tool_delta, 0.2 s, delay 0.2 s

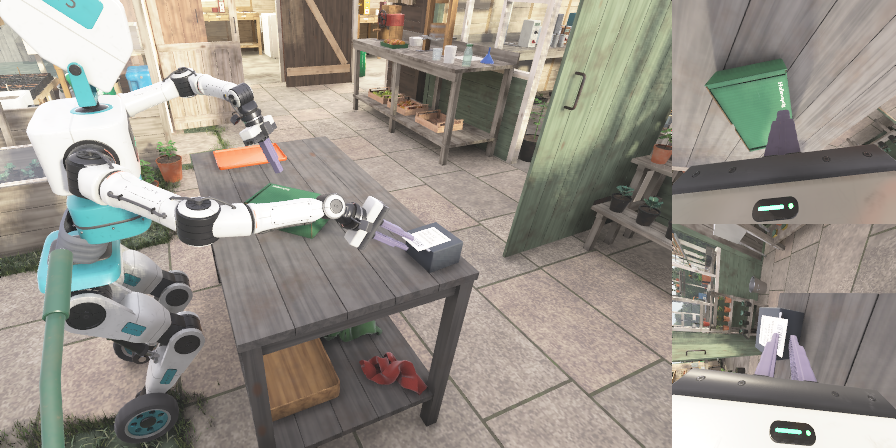R 195 602 856, 81 55 22, -49 83 -26, 20. L -192 538 1188, 38 92 -6, 40 -11 91, 0. Base. Camera 689, 0 54 84, 100 -1 0

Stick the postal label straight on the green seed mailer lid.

R498484511 L500500500500500500501 B500500500
